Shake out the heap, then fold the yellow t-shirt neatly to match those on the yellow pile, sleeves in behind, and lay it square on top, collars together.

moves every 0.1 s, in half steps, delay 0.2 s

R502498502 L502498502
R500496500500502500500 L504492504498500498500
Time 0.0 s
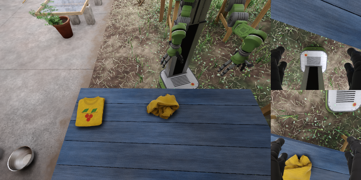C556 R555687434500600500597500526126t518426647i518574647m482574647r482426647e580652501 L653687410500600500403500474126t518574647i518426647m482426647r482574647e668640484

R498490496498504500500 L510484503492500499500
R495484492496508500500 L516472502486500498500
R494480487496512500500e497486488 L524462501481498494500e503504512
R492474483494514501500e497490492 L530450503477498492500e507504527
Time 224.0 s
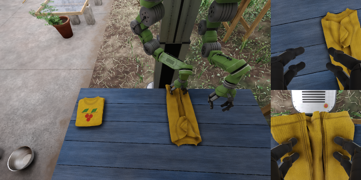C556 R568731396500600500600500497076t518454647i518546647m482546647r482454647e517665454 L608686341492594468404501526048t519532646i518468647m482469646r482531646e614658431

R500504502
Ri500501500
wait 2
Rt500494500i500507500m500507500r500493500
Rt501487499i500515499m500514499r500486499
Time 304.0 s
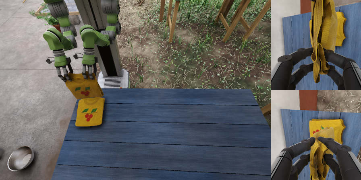C556 R381661382505586450497550586001t518493647i518510648m482512649r482493646e361657469 L418659382484586451504550586003t519511645i518492643m482494642r482513644e437653473

hold
hold
hold
hold
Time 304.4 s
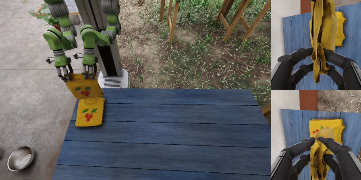C556 R382661382505586450497550586001t518493647i518510648m482512649r482493646e361657469 L418659382484586451504550586003t519511645i518492643m482494642r482513644e437653473

hold
hold
hold
hold
hold
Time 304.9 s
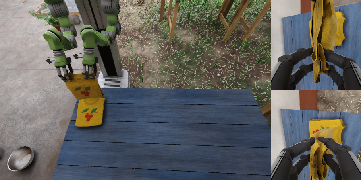C556 R382661382505586450497550586001t518493647i518510648m482512649r482493646e361657469 L418659382484586451504550586003t519511645i518492643m482494642r482513644e437653473

hold
R498500498 L498498498
R497500490 L497500492
R496500482498498500500 L496502484498498500500
R493504477496498500500 L496504478496498500500
R493504471 L493504475
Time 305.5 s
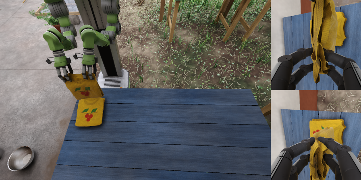C556 R381661380505586450496551586001t518493647i518510648m482512649r482493646e361657468 L417659380484585451504551586003t519511645i518492643m482494642r482513644e436653471

R493504469496498498500 L493504471496498498500
R492504467 L493504469
R492504467496498500500 L493504471496498500500
R492504467496498500500 L493502471494498501500
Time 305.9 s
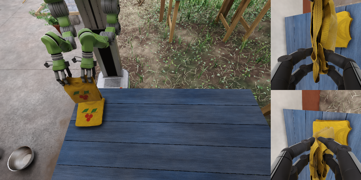C556 R380662373506585448495553585001t518493647i518510648m482512649r482493646e360657464 L416661373485584448503553585003t519511645i518492643m482494642r482513644e435652468

R493504469496498500500 L495504470
R493502469494498501500 L495504470496498500500
R492502467 L493502469494498501500
R492504467496498498500 L493502469
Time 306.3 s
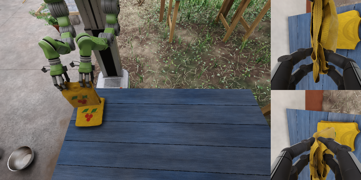C556 R378664365506584446494555584001t518493647i518510648m482512649r482493646e360656460 L415662366486583446502555584003t519511645i518492644m482494642r482513644e434652464

R492506467496498498500 L493504471496498500500
R496508468494500501500 L497508472494498501500
R499512470494500501500 L499514472
R503516472494500499500 L501516472494500499500
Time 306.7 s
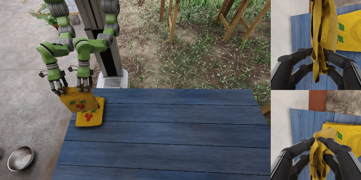C556 R377665357507582444493557582001t518493647i518510648m482512649r482492646e359654456 L413663358486581443501557582003t519511645i518492644m482494642r482513644e433651460

R503516472494500499500 L503518473494500499500
R501516472494500501500 L503518473494500501500
R501518472494500501500 L503516472494500501500
R503518472494500499500 L503516472
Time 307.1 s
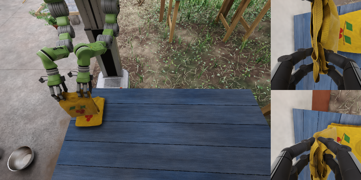C556 R377669349508580440494560580001t518493647i518510648m482512649r482492646e359654454 L413667352487579441501560580003t519511645i518492644m482494642r482513644e433651457

R503518472 L503518473494498501500
R501514474496500500500 L504516477
R500512480494500501500 L502512480496500498500
R500510486 L502508486496500498500
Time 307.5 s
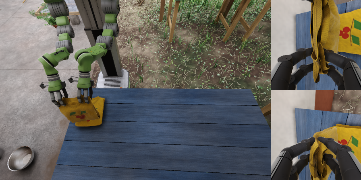C556 R378673342508578438494562578001t518493647i518510648m482512649r482492646e359653451 L414672345487577438501563578003t519511645i518492644m482494642r482513644e433652455

R501504492 L501506492496500500500
R502500498
R500498502498500500500
hold
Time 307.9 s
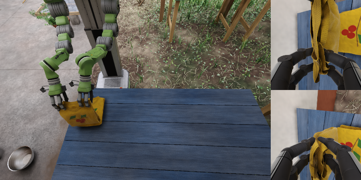C556 R378675339508577437494564577001t518493647i518510648m482512649r482492646e359653450 L414674341487576436501564576003t519511645i518492644m482494642r482513644e434652454

hold
hold
hold
hold
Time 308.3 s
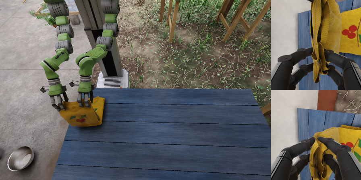C556 R378675338508576436494564576001t518493647i518510648m482512649r482492646e359653450 L414674341487576436501565576003t519511645i518492644m482494642r482513644e434652454

hold
hold
R500500500 L500500500
R500504498498500498500 L500502496498500500500
R499508494496500498500 L501506492496500500500
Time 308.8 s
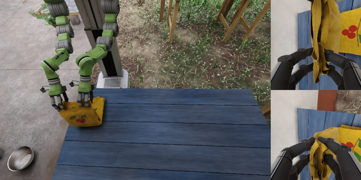C556 R378675338508576436494564576001t518493647i518510648m482512649r482492646e359653450 L414674341487576436501565576003t519511645i518492644m482494642r482513644e434652454

R501512492494500501500 L501510492494500499500
R502514496494500501500 L500514498494500499500
R500516504494500499500 L501518506494500501500i500531481
R499518512494500499500 L501518510494500501500
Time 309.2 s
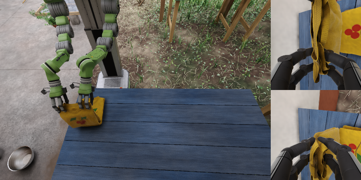C556 R378678336508574433494567574001t518493647i518510648m482512649r482492647e359655451 L414677339487574434502567574003t519511645i518492644m482494643r482513644e434654454

R498518514494500501500 L500518514494500501500
R498518516494500501500 L498518518494500501500
R498518518 L498518520
R498518520498500500500 L498516520496500498500
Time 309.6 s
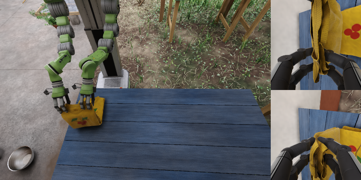C556 R378682338508571430494570571001t518493647i518510648m482512649r482492647e359662455 L414681341487571431502570571003t519511645i518492644m482494643r482513644e434660458

R498516520496500500500 L498516520
R498516520 L498516520498498500500
R500516518498500498500 L500516518
R500516518498500498500 L500518520498500500500
